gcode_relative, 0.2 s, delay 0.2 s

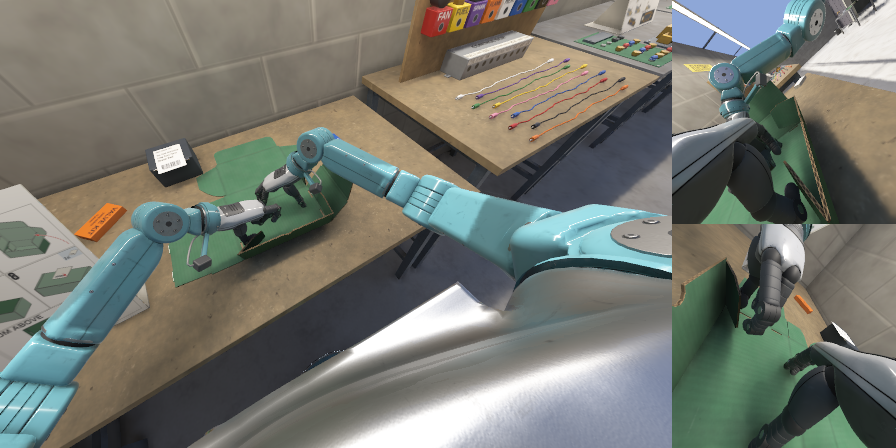R 585 -90 15, 3 3 -100, 47 88 3, 96, tips 15 -12 123, 21 104 125, 4 106 126. L 500 -21 45, 6 -24 -97, -22 94 -25, 29, tips 16 -16 107, 16 -77 107, 6 -44 74. Base. Head -28 56. Camera 148 -34 522, 49 -26 -83, -47 -88 0

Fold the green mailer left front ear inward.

T1 M100 (middle) 0.0 0.6 -0.9
T2 G91 G1 X-0.4 Y0.1 Z-0.3 A0.1 B-0.1 C0.1 S29.3
